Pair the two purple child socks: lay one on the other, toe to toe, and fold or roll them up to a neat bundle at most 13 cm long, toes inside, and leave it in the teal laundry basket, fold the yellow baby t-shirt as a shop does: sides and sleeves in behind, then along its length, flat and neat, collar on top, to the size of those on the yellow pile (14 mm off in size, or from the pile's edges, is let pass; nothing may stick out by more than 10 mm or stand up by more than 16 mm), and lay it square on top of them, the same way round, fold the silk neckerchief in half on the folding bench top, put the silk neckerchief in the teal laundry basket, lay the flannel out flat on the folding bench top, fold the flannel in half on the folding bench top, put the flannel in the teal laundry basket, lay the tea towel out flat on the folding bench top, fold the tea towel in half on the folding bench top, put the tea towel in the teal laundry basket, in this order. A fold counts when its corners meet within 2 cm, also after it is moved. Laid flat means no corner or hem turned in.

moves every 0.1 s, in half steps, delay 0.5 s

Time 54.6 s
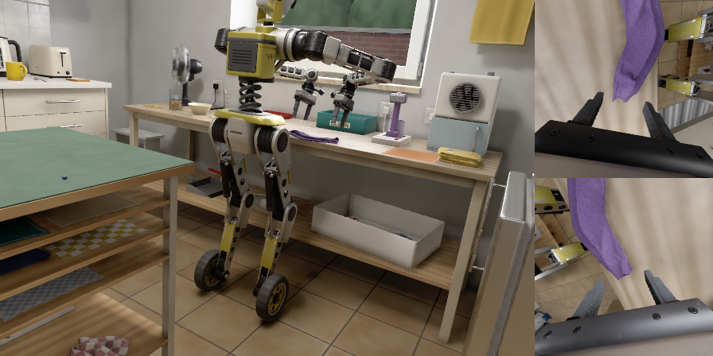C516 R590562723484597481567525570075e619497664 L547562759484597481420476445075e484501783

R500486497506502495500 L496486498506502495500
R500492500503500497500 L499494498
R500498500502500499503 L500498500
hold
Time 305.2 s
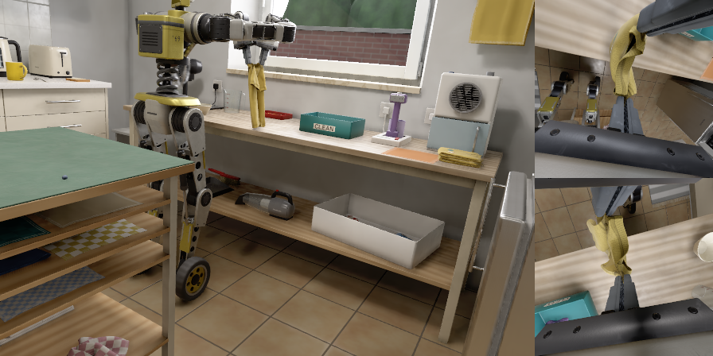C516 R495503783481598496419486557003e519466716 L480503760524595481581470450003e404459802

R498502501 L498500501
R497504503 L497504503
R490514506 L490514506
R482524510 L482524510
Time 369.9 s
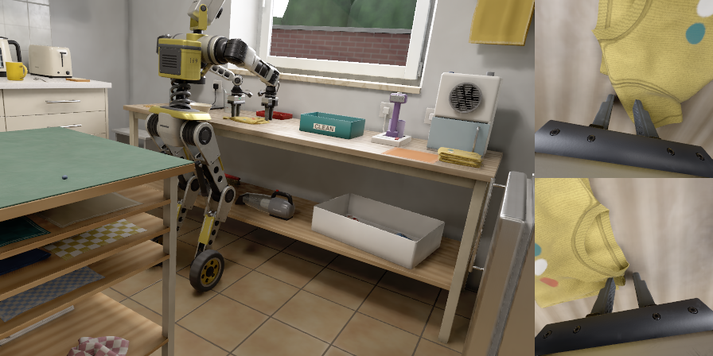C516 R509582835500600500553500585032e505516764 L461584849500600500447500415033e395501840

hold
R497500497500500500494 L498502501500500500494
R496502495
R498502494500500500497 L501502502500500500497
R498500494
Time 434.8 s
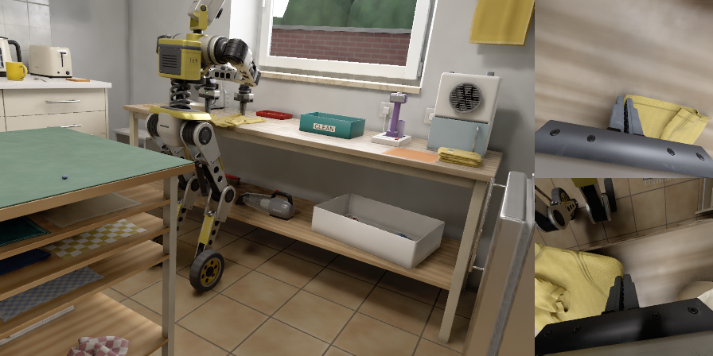C516 R424573817495600504416494553003e485519771 L471580859500600500585500447003e406503836

R558474464 L517490489
R558484464e561490469 L518494490
R555496466501500502500 L516498491501500502500
R554506468501500504500 L515500490501500504500
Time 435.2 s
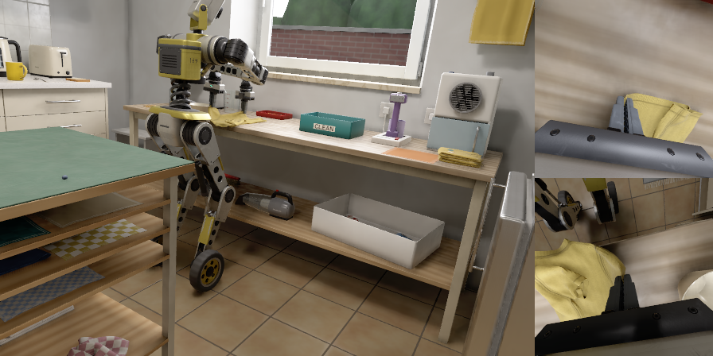C516 R432565812494600504416493553003e495517769 L473577857500600500585500447003e407502836

R552514466504500507500 L515504490504500507500
R551520467505500509500 L515506490505500509500
R548524470505500509500 L513506491506500510500
R543526474505500509500 L512508492508500509500
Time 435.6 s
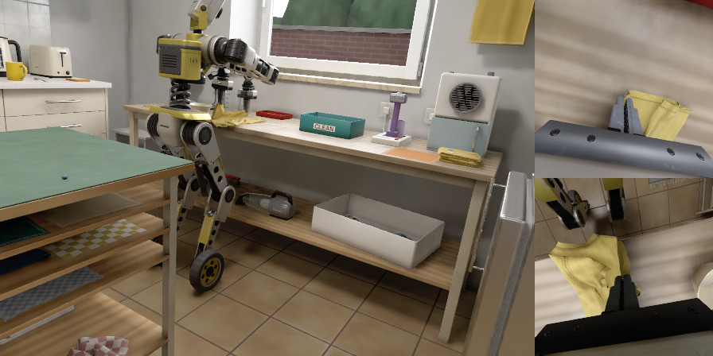C516 R445561804494600505416492553003e508515762 L477575855500600501585501447003e410501834

R540530476505500509500 L512512492508500509500
R537538476505500509500 L512514492506500510500
R534544479505500509500 L513516494506500510500
R531546481504500507500 L513516494505500509500
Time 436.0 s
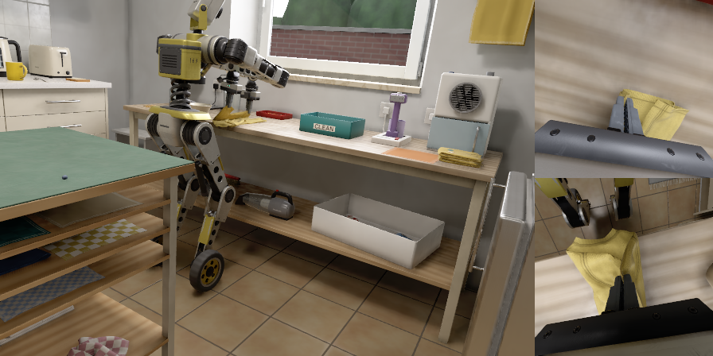C516 R456564797488599508416485553003e520518750 L480576853493600504584508447003e417502830

R524538485504500505500 L508516494505500506500
R518528490504500505500 L506510495504500505500
R509514495 L503506497
hold
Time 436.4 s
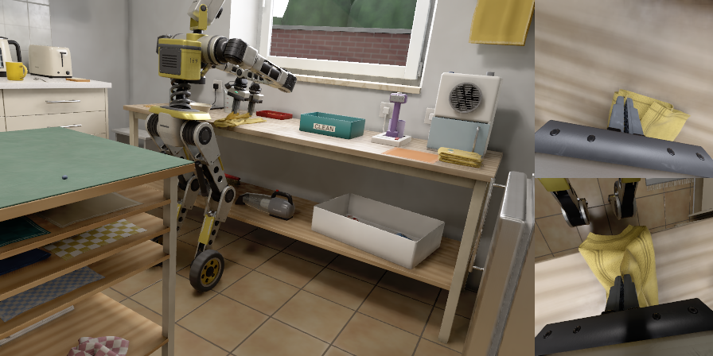C516 R464572792481597512418478552003e527522737 L482579852486599509584516447003e424505824

hold
hold
hold
hold
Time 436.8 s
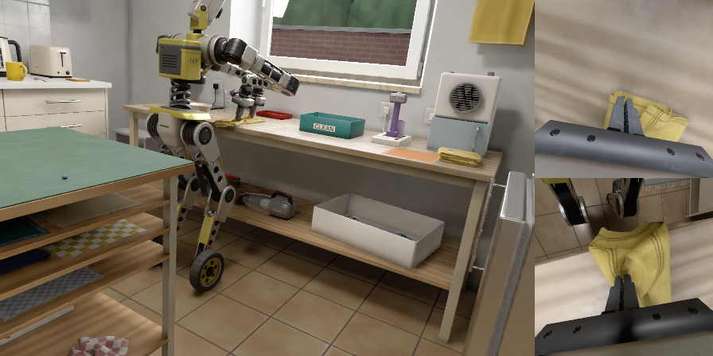C516 R468578790478597514418474552003e529524729 L484581850482598511583521448003e429507819

hold
L503500500
hold
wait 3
R496502501 L497500503497500497500
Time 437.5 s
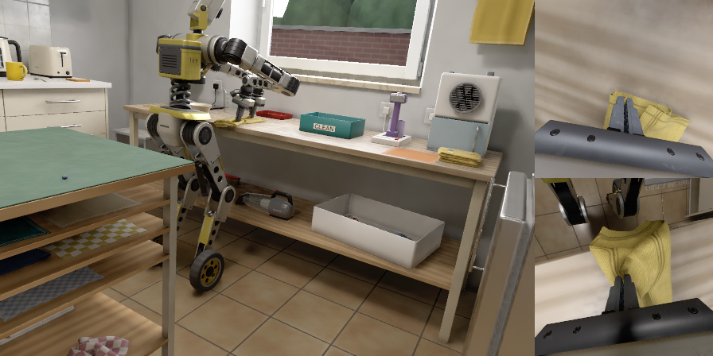C516 R468578790478597514418474552003e529524729 L484581851483598511583520448003e429507819

R493502504 L493502504496500493500
R491502505 L490502506494500490500
R491502505 L490502506492500488500
R493502504 L493502504491500489500e474490525
R494502502500500500510 L496502501494500490510e478492521
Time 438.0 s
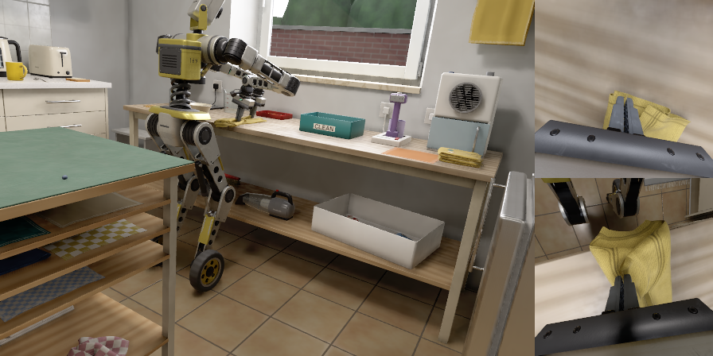C516 R468579790478597514418474552003e529525730 L484581851483598510583520448003e429507819

R498502501499500498504 L500502500495500491504
R502502499497498497507 L502504499496500493500
R506502498497498497500 L506504498495500494506
R506502498499500496505 L507504496495500494515
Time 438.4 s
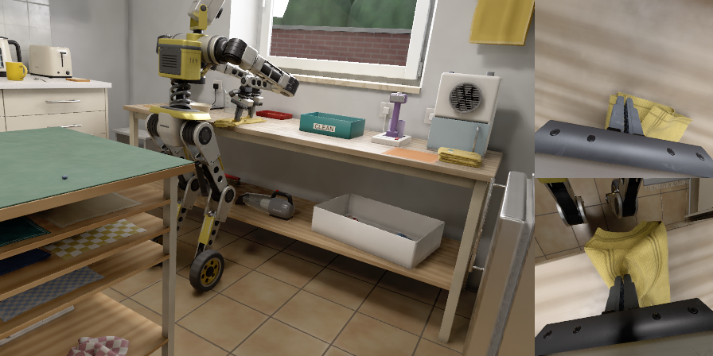C516 R466579791478597514418474552003e528525731 L482582852491600505584510447003e422506826

R506500498498502494500 L506504495496500495500
R503500497 L503502497
R503500497499500498500 L502500499499500498500
L502500499
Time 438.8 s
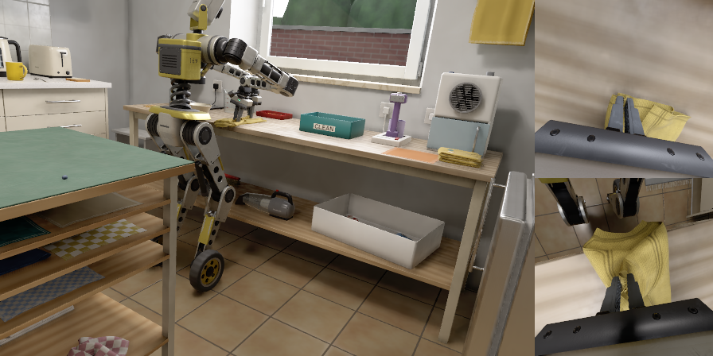C516 R466579791480597512418476551013e527525732 L482582852497600502585503447014e419506828

R504496499 L503496497
R507492496 L506490498
R509486495 L507482496
R508482494500500500503 L505478496500502500500
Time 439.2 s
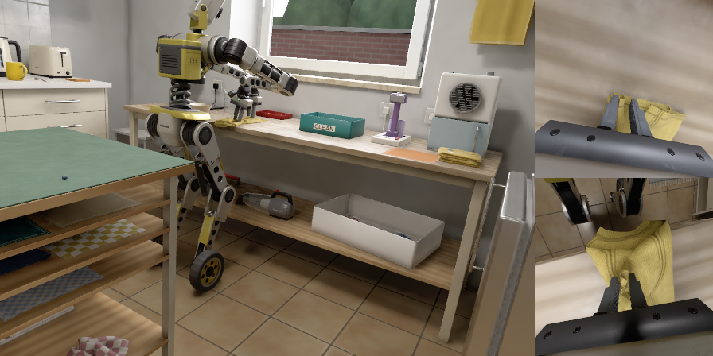C516 R467580790482598511417479552018e527525733 L483583851500600500585500447020e418506828

R500474497497506497500 L493480495500510500500
R491468502493516495503 L485484495500520500500
R482464507492522494500 L476488494500530500500
R480466507491526492500 L474490491500536500503
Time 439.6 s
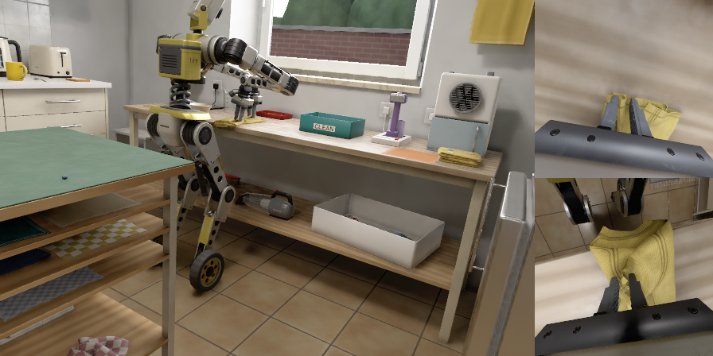C516 R468578790482598511417479552018e528524732 L484581850500600500585500447020e419505828

R480476507489528493500 L475492489500538500500
R479484510490530495503 L480492488500538500500e476486515
R479494510493532495500 L484492490500538500500e481486511
R479498510495532497500 L487494490500536500500e484490509
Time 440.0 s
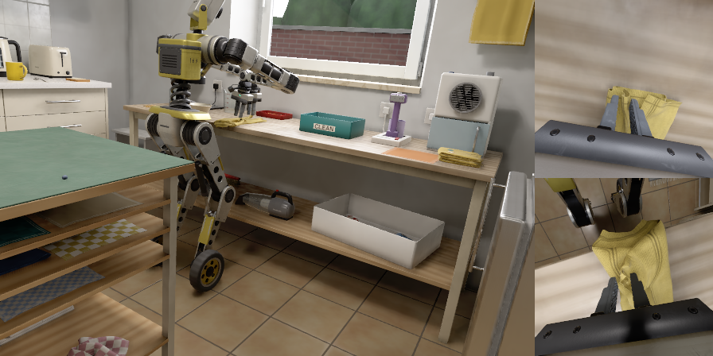C516 R467571790486599509422483561023e527521736 L482577849500600500577500436020e414503832

R479500510495534497500 L488494489500536500500e485492507
R481500508495536497500 L488494489498538501503
R479500510496536498500 L489494491498538501500
R481502511496538498503 L489494491500536500500
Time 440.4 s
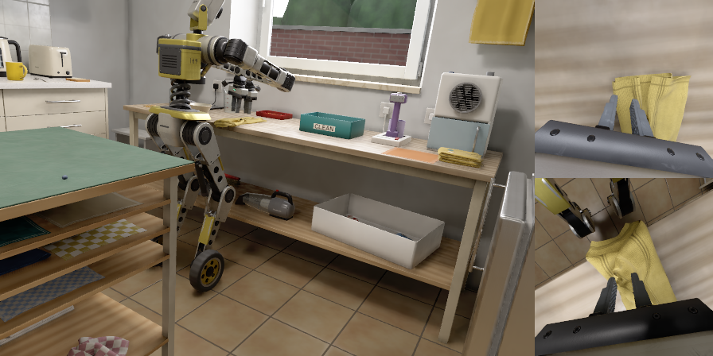C516 R462568792492600505437491578026e523521744 L477575847500600500555500417023e409500835

R481500511497538497500 L491494492500536500500
R481500511497536497500 L491494492500536500500
R481500508497536497500 L492496491500536500500
R481500508497536497500 L492496491500536500504
